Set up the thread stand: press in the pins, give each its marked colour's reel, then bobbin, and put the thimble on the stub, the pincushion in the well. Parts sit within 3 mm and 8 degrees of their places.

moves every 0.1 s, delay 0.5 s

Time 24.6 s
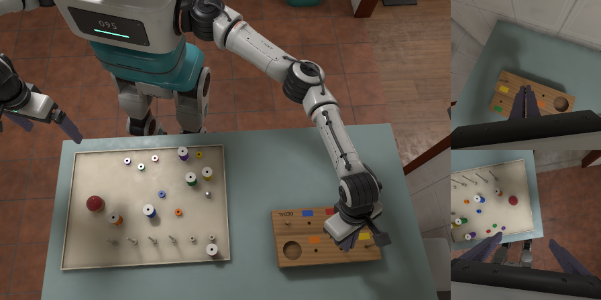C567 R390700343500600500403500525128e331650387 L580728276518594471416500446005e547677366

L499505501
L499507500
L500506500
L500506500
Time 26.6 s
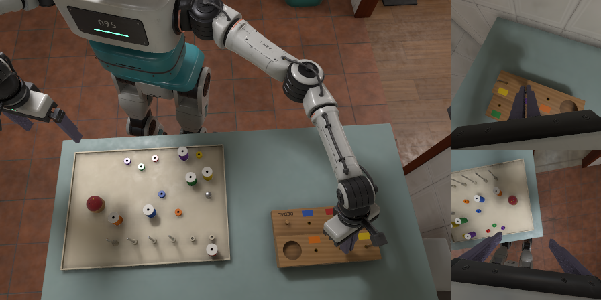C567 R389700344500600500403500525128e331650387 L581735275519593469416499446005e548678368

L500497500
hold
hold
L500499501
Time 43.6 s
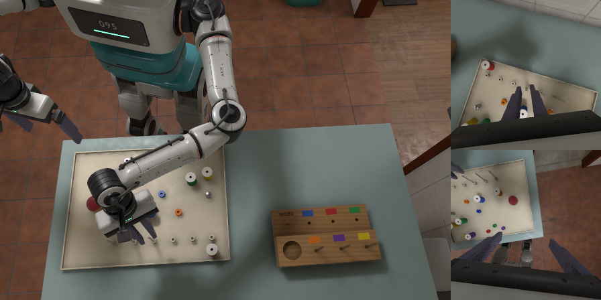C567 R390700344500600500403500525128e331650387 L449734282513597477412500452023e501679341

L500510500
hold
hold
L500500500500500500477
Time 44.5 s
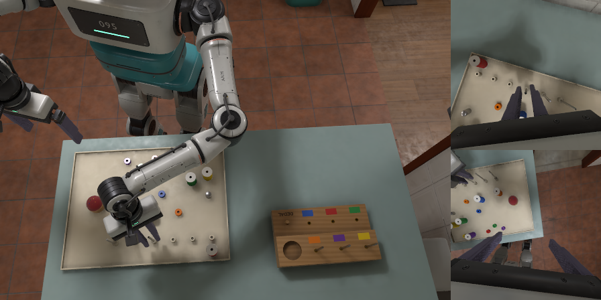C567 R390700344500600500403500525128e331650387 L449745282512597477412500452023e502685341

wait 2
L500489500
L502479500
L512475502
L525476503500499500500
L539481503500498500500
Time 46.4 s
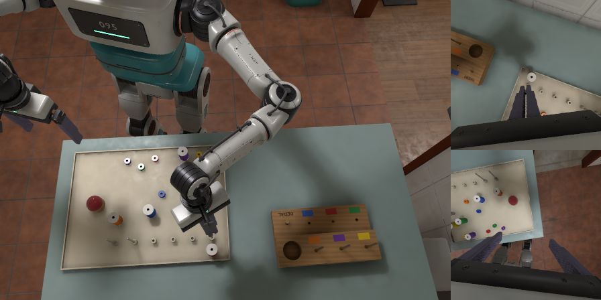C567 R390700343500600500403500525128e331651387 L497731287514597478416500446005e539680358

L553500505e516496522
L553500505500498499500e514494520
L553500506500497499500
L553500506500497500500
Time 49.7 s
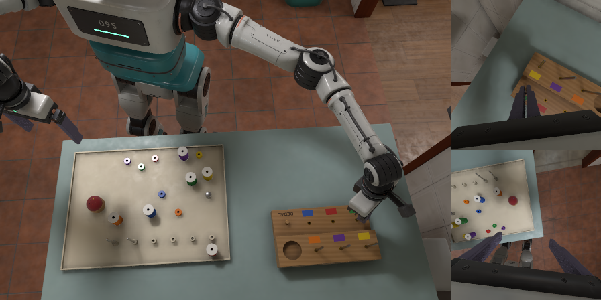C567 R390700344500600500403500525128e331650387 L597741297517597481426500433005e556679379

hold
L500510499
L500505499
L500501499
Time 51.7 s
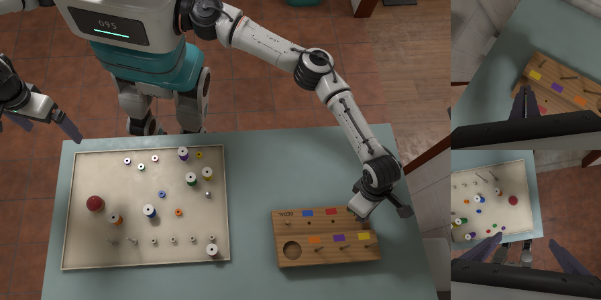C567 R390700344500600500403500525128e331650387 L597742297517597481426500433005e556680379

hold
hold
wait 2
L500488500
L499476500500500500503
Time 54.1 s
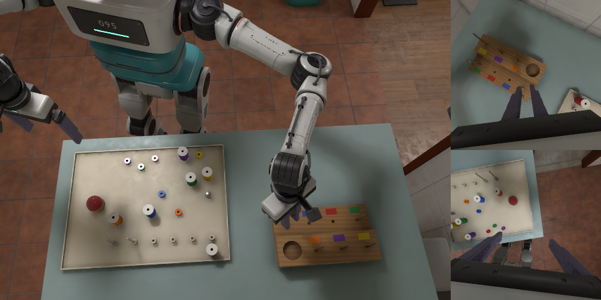C567 R390700344500600500403500525128e331650387 L534726291517597480423500436023e552678373

L447501494500501500500
L447500495500502500500e471497476
L447500495e468498477
L447499495500501500500e465499478
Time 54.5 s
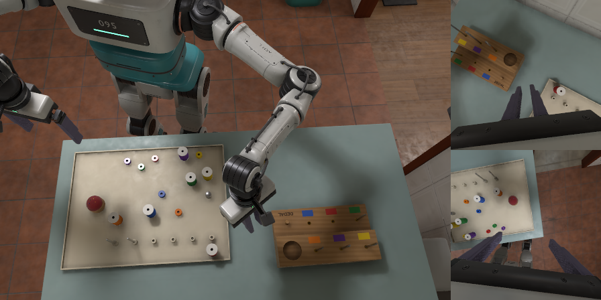C567 R390700344500600500403500525128e331650387 L514726289516597480423500437023e544680363

L447501495
L447501495500501500500
L447500495
L447500495499501501500
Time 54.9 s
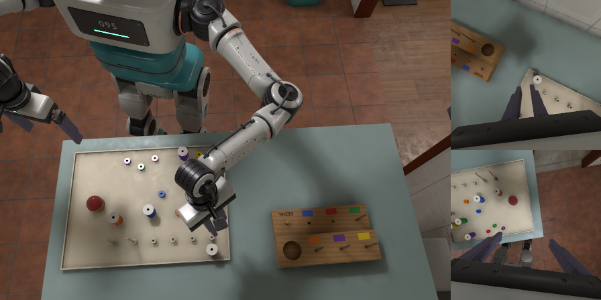C567 R390700343500600500403500525128e331650387 L490726287516597479421500438023e530680352

L447501495499502501500
L448502495
L450504494500501500500
L455506495
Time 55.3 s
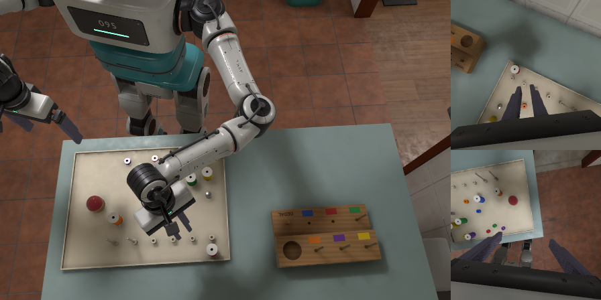C567 R390700343500600500403500525128e331650387 L467726285516597480421501439023e513680344

L469509497499501500500
L484510498
L495507499
hold
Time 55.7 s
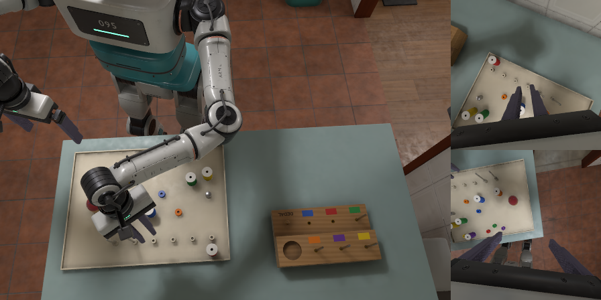C567 R390700344500600500403500525128e331650387 L444727282516597480420500440023e492679340

hold
hold
L500509500
L500518500501500501500
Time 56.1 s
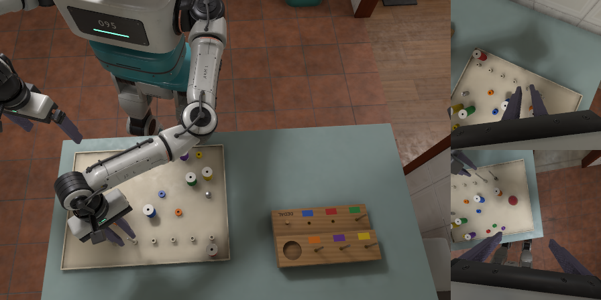C567 R390700343500600500403500525128e331650387 L435731281516596479419500441023e483679340

L500523500
L500523500500500500500
L500521500
L500517500e503505501
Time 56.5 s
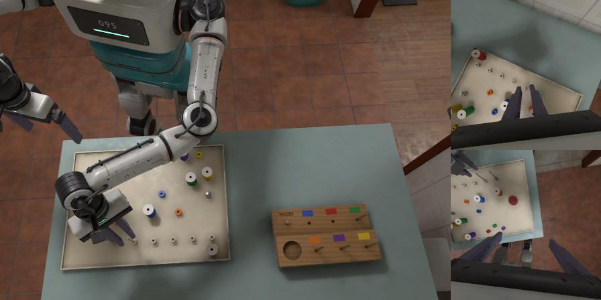C567 R390700344500600500403500525128e331650387 L435732282515596479419500441023e484680340

L500510500
hold
hold
L500499500500500500477
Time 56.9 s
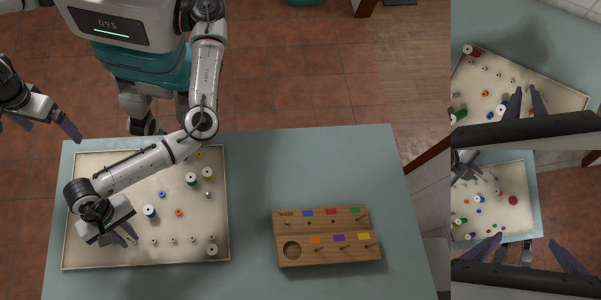C567 R390700344500600500403500525128e331650387 L435742282515597479419500441023e484685341

hold
hold
L500500500
hold
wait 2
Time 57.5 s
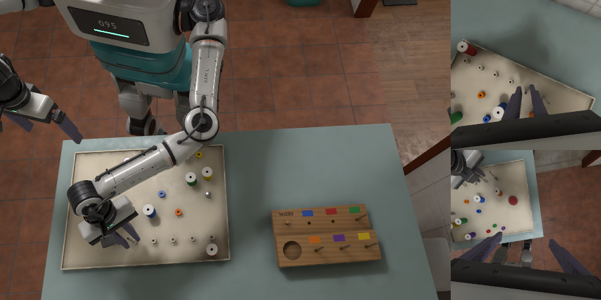C567 R390700343500600500403500525128e331650387 L435745282515597479419500441023e485686341

hold
L500490500
L502480500
L511475501
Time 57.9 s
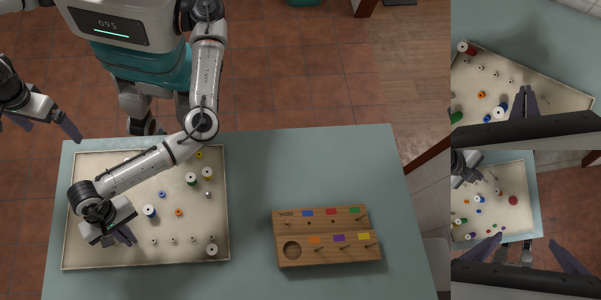C567 R390700344500600500403500525128e331650387 L435745282515597479419500441005e485686341

L523477503
L537481504
L548487505
L552493505
L552497505
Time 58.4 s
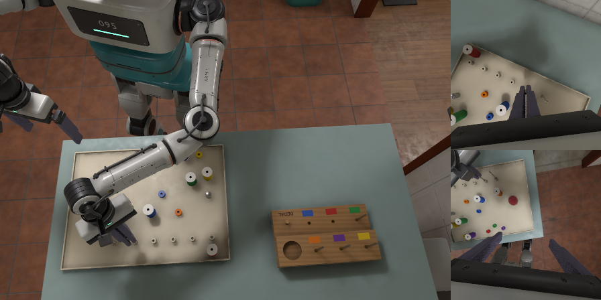C567 R390700344500600500403500525128e331650387 L437738282515597479419500441005e487683340

L552499505
L552500505e543499516
L552500505e541496518
L552499505e537498519
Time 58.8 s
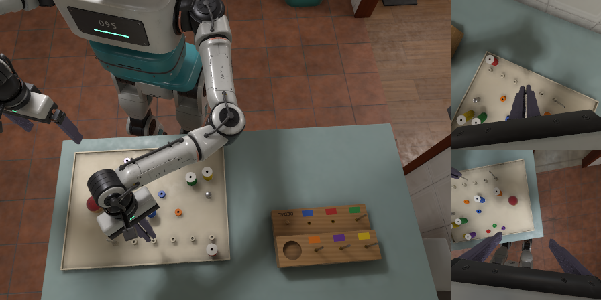C567 R390700344500600500403500525128e331650387 L456731284515597479419499441005e505682342

L553500506
L553501506
L552500505
L552500505
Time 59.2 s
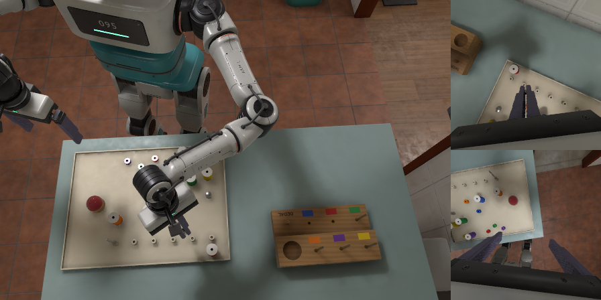C567 R390700343500600500403500525128e331650387 L482731286515597479419500441005e524682349

L552500505500499499500
L552500505
L552500505
L552499505
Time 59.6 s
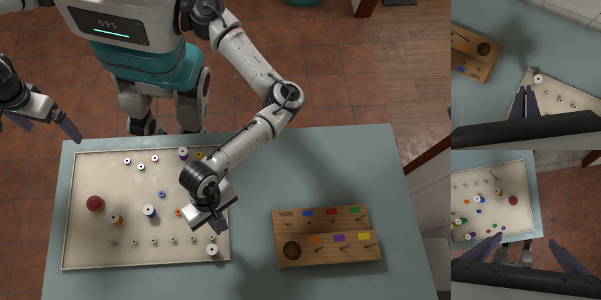C567 R390700344500600500403500525128e331650387 L502731288515597479419500441005e539682359

L553500505
L552500505
L552500505
L552500505
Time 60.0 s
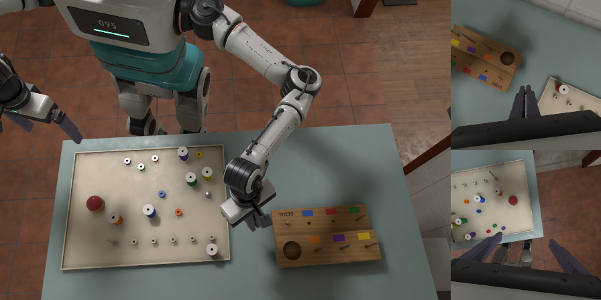C567 R390700343500600500403500525128e331650387 L525731290515597479420500441005e549681369

L553501505
L552502506
L549504505
L544506504
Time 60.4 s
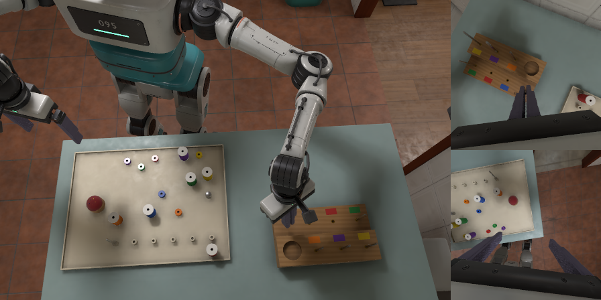C567 R390700344500600500403500525128e331650387 L551731293515597479420500441005e556679378

L530508503
L515509501
L505506500
L501502500
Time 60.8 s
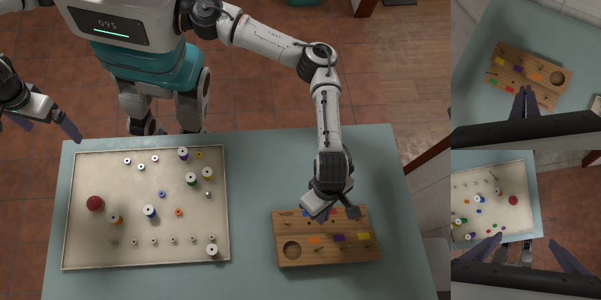C567 R390700344500600500403500525128e331650387 L573733295515597480420500441005e558678383

hold
hold
L500503500
L499506500500499501500
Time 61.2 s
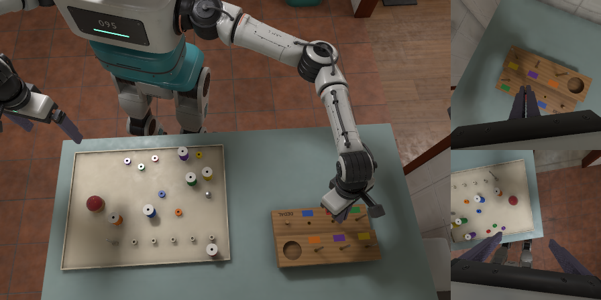C567 R390700344500600500403500525128e331650387 L579735296516597479420500441005e558679384

L499507501
L500507500
L500506500
L500505500
L500503500
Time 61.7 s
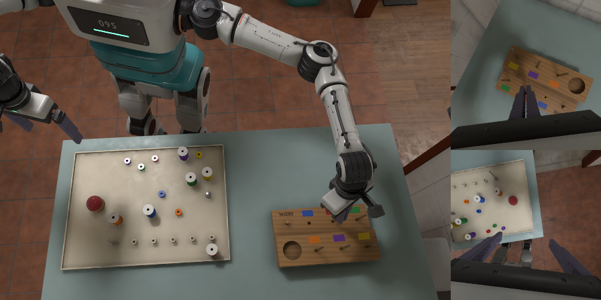C567 R390700344500600500403500525128e331650387 L579736296516597479420500440005e558679384

hold
hold
L500505500
L500509500
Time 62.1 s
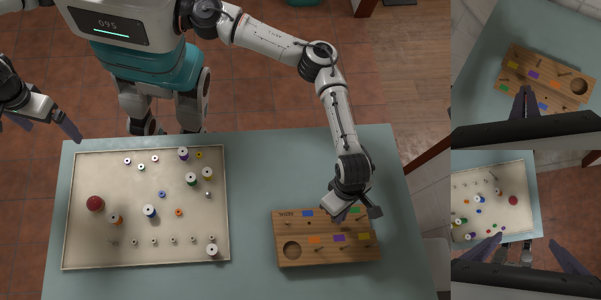C567 R390700343500600500403500525128e331650387 L579739296515597479420500440005e559679384

L500511500
L500511500
L500514500
L500514500
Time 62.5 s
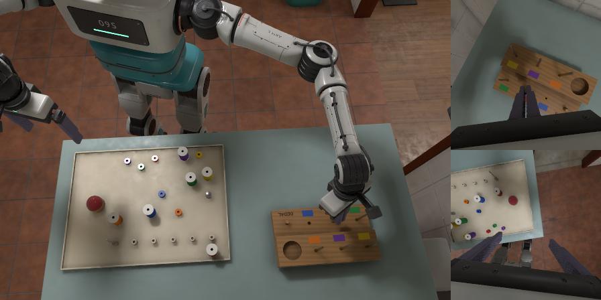C567 R390700344500600500403500525128e331650387 L579740296515597479420500440005e559679384

L500514500
hold
L500510500
L500504500
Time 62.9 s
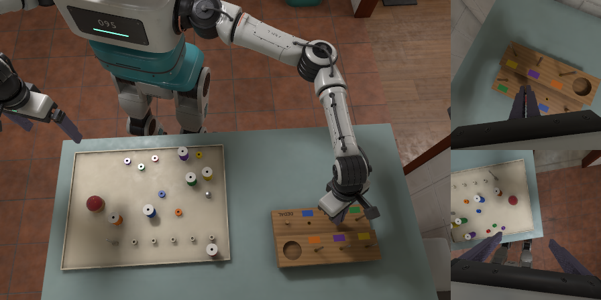C567 R390700344500600500403500525128e331650387 L579742296516596479420500440005e559679384

L500500500
L500497500
hold
hold
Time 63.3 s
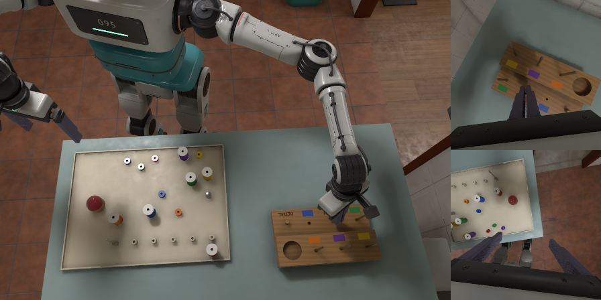C567 R389700344500600500403500525128e331650387 L579742296516596478420499440005e559679385

L500499500
hold
hold
hold
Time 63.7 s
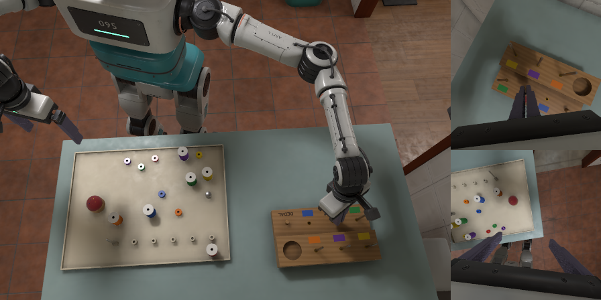C567 R390700343500600500403500525128e331650387 L579742296515597480420500440005e559680384

L500500500
hold
hold
hold
L500500500500500500515
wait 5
L500487500
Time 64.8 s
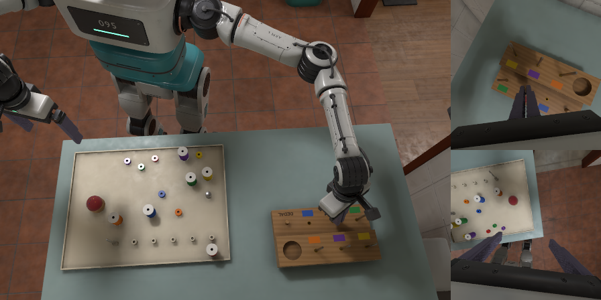C567 R390700344500600500403500525128e331650387 L579742296515597480420500440008e559680384

L499474501
L498470500500501500503
L494473500
L479480498500501500500
L463487496500502500500
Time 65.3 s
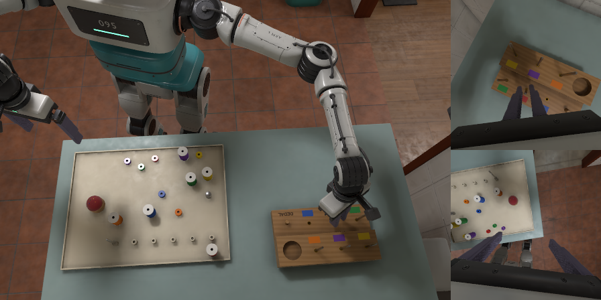C567 R390700343500600500403500525128e331650387 L579740296515597480420500440020e558679384

L451493495500503500500
L446496494500503500500
L445499494500503500500
L445500495500503500500
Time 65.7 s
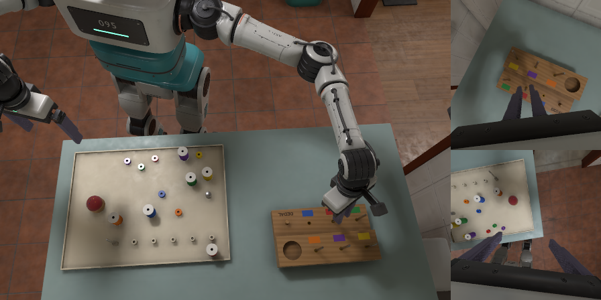C567 R390700343500600500403500525128e331650387 L577729296515597479420499441023e558678383

L444501495501503500500
L444501495501504501500
L444500494500504501500e486502480
L445500494500503500500e483501478
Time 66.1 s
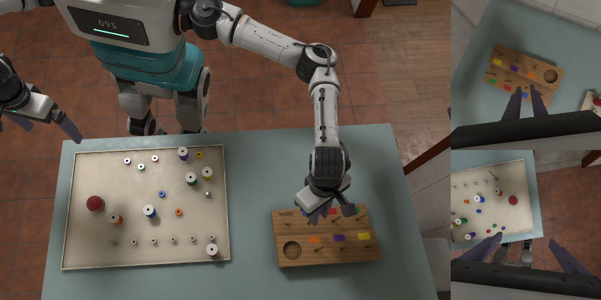C567 R390700344500600500403500525128e331650387 L552726293514596478417500445023e556679380

L444500495500503500500
L444500495500503501500
L445500494500503501500
L445500494500504500500
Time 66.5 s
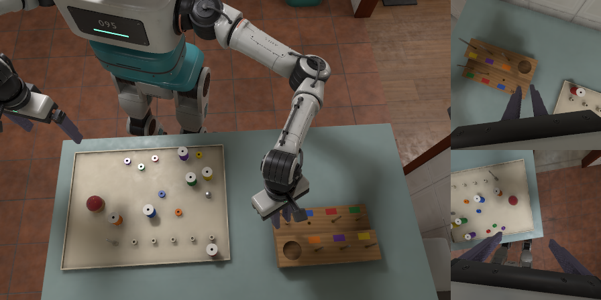C567 R390700343500600500403500525128e331650387 L528726291513597478414500449023e551681371

L444501495500504500500
L444501495500503500500
L445500494500503500500
L445500494500503500500
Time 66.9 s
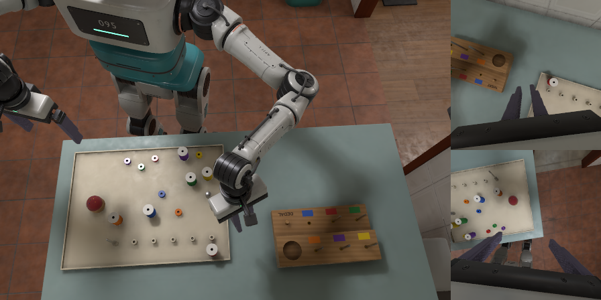C567 R390700343500600500403500525128e331650387 L506726289512597477412500452023e540683360

L444500495500503501500e461495482
L444500495500504501500e459494484
L445500494499504500500
L445501494499504500500
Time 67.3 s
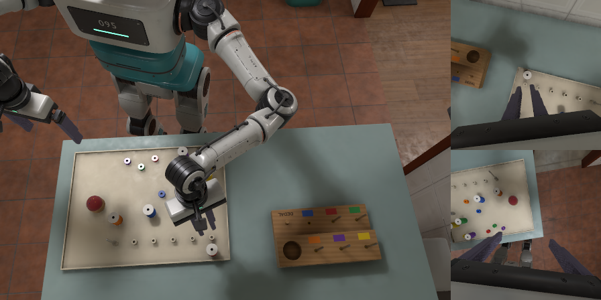C567 R390700344500600500403500525128e331650387 L482726286512597477410500457023e525684349

L444501495500503500500
L445502495500503500500
L447504495499503501500
L452506495499503501500
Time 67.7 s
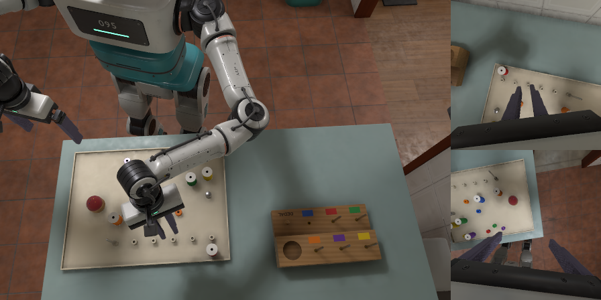C567 R390700344500600500403500525128e331650387 L457726284510597477408500462023e506682342

L467508496
L483510498499501500500
L494508499
hold
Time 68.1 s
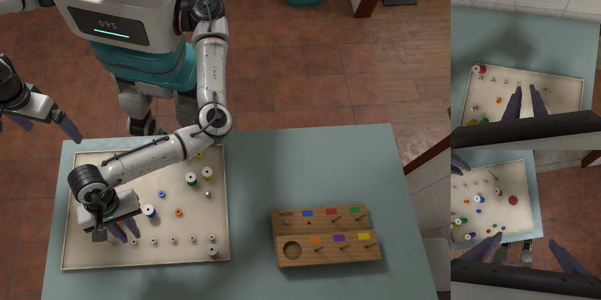C567 R390700343500600500403500525128e331650387 L430728282509597476406501466023e484680340

hold
hold
L500508499500501501500
L500517499
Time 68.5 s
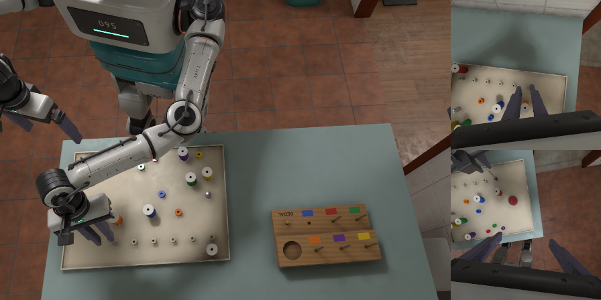C567 R390700344500600500403500525128e331650387 L421731281509597476405501468023e474680341

L500522500
L500523500
L500521500
L501517500
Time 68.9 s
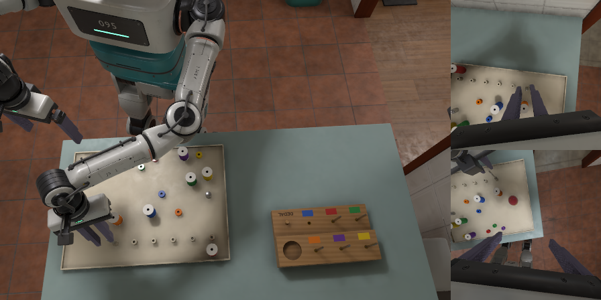C567 R390700344500600500403500525128e331650387 L421732281508597475405500469023e474681341

L500509500
L500503500
hold
L500500500500500500477
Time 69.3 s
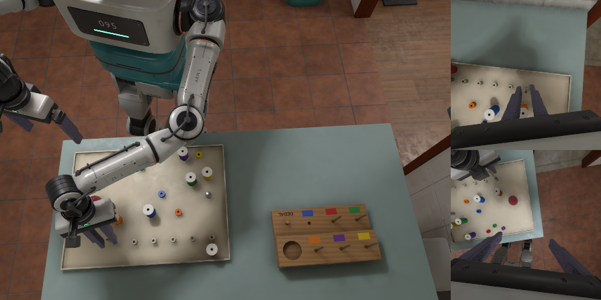C567 R390700343500600500403500525128e331650387 L421743280508597475405500469023e475686342

hold
hold
hold
hold
hold
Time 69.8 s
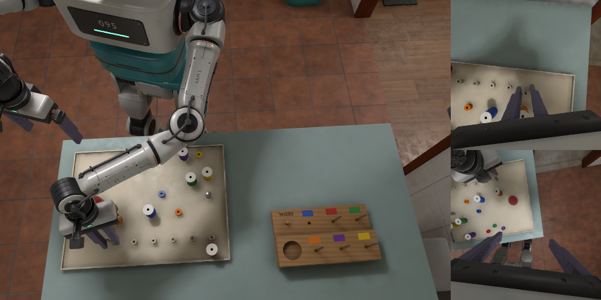C567 R390700344500600500403500525128e331650387 L421744280508597475405500469023e475687342

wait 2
L500490500
L502481500
L512480501500499500500
L526484503501498500500
L540488504501497500500e540497497
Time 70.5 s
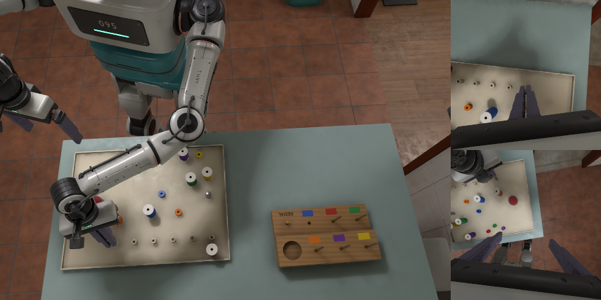C567 R390700344500600500403500525128e331650387 L421744280508597475405500469005e475687342

L551491505500495500500
L555494506500495500500
L556496506501495500500
L556497506501495499500
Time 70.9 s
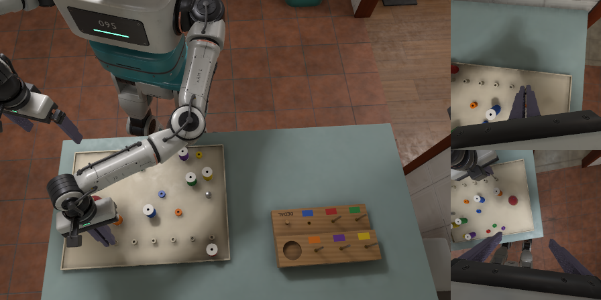C567 R390700344500600500403500525128e331650387 L424738281508596475405500468005e481685341

L555496505501495499500
L555497506501495500500
L556497506501495500500
L556497505500495499500
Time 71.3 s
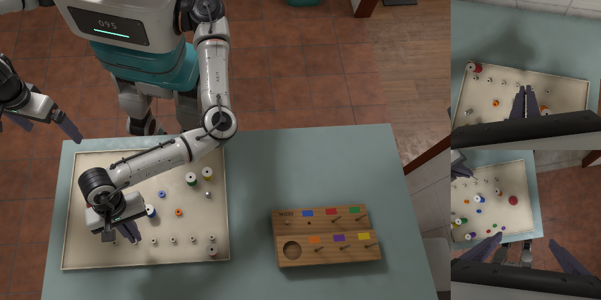C567 R390700344500600500403500525128e331650387 L446734283509596475407499462005e503686342

L555496505500495499500
L555497506500495500500e535495522
L555497506500495500500e533492523
L555497506501495500500
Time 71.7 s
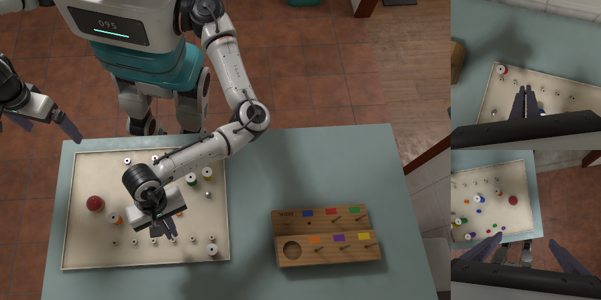C567 R390700344500600500403500525128e331650387 L471732286511597477411499455005e522686348

L555497505501495499500
L556497505500495499500
L556496505500495499500
L556497506500495500500
